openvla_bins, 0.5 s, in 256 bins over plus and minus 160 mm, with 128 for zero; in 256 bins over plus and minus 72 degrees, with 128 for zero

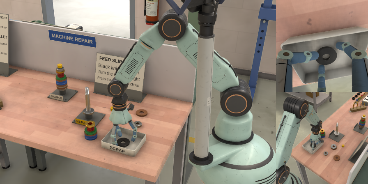R -70 205 1594, 5 91 41, 47 34 -82, 57, tips 0 -17 133, 42 22 150, -40 21 149. Base. Camera 1000, 1 -86 -50

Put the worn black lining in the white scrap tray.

127 124 127 128 128 128 81 128 128 128 122 125 126 127 129 128 128 128 128
